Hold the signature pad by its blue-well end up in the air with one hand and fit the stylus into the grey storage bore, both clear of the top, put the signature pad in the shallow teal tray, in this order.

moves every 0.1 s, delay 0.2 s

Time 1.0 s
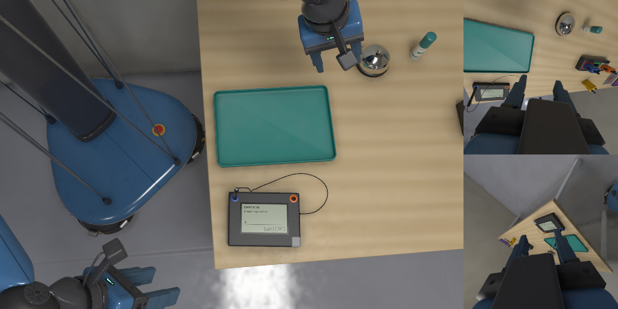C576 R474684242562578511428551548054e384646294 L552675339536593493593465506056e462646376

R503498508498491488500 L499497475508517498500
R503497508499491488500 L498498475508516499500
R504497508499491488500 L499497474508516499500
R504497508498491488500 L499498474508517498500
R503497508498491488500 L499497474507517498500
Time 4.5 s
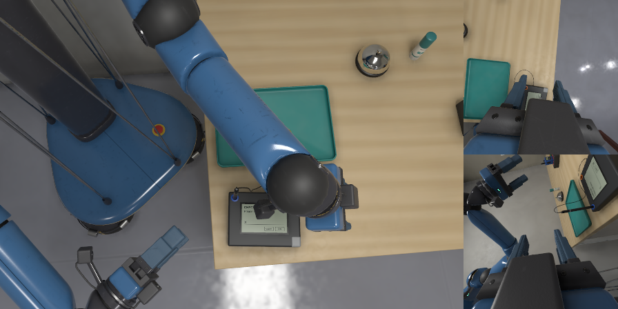C576 R481687264572500570500600500054e395648277 L550679274547588500499500400056e478639339

R499519500e500520500 L500519500e500520500
R499520501e500520500 L499520500e500520500
R500519501e500520500 L499518500e500520500
R500518500e500520501 L500517500e500520500
R500519500e500520500 L500519500e500520500
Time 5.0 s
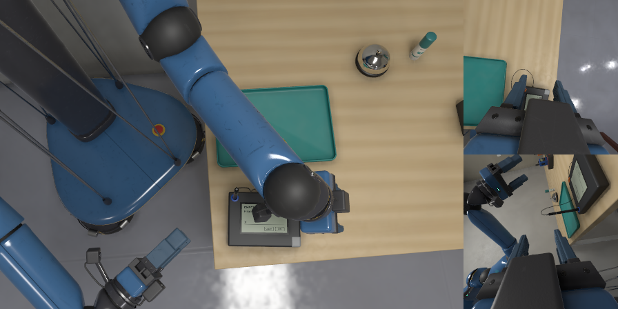C576 R480700264572500570500600500054e396659277 L550692274547588500499500400056e478650339

R500519500e500520500 L500519500e500520500
R500519500e500520500 L500520501e500520500
R500518500e500520500 L500519501e500520500
R500519500e500520500 L500519500e500520500
R500520501e500520500 L500519500e500520500
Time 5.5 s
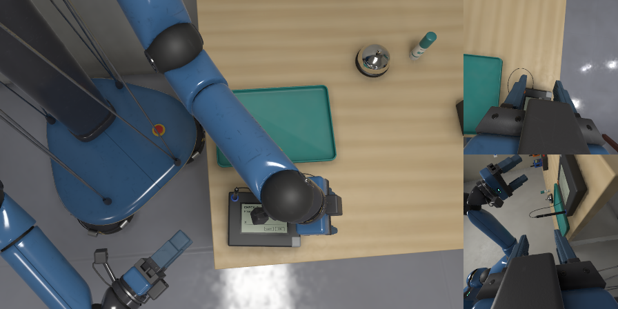C576 R481711263572500570500600500054e395670277 L550703274547588500499500400056e478661339

R500520500e500520500 L500519500e500520500
R500519500e500520500 L500519500e500520500
R499519500e500520500 L500520500e500520500
R499519500e500520500 L500519500e500520500
R500520500e500520500 L500519500e500520500
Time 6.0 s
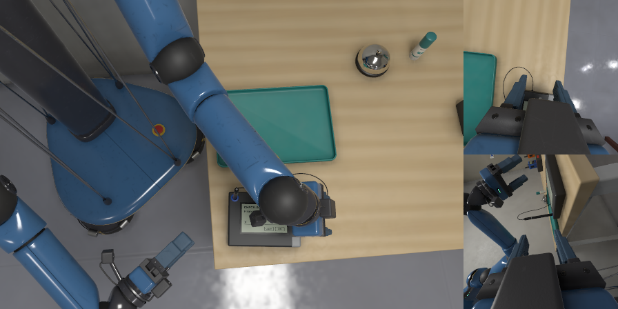C576 R481721263572500570500600500054e395681277 L550713274547588500499500400056e478672339

R500520500e501520500 L500520500e500520500
R500518501e500520500 L500519500e500520500
R500515500e498521502 L499515501e500520500
R500510500e498518503 L499509501e500516500
R500505500e499510502 L500504500e500508500
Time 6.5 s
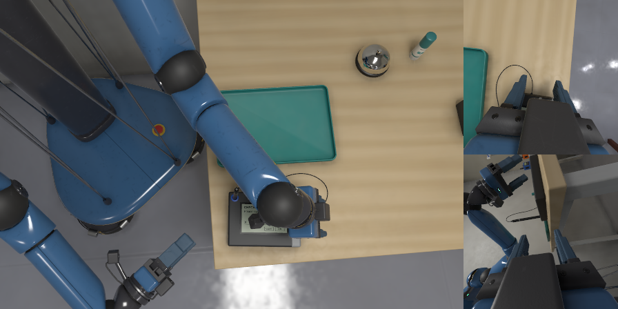C576 R481733263571500570500600500054e395692277 L550725274547588500499500400056e478683339

L500501500
hold
hold
L500502500
L499505500
